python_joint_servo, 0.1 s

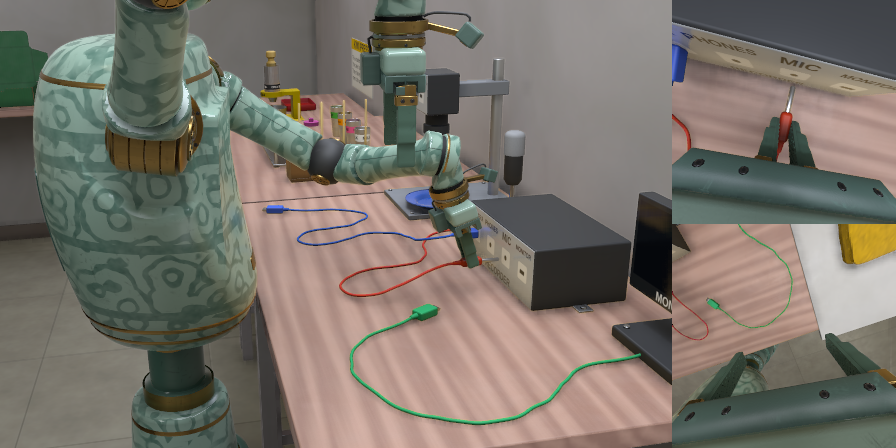R joints -6 133 24 113 164 -100 64, 350 -322 370, 0 0 -100, 0 -100 0, 110. L joints 55 10 -56 82 73 -120 100, 538 61 64, 31 4 -95, 13 -99 0, 14. Torso joints 465. Base. Camera 213 -1271 591, 6 95 -32, 100 -7 -2
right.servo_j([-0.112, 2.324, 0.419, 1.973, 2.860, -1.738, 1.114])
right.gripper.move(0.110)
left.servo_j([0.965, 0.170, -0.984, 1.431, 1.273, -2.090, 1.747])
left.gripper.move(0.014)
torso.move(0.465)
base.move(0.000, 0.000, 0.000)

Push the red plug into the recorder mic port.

left.servo_j([0.972, 0.170, -0.977, 1.414, 1.280, -2.084, 1.731])
left.gripper.move(0.000)
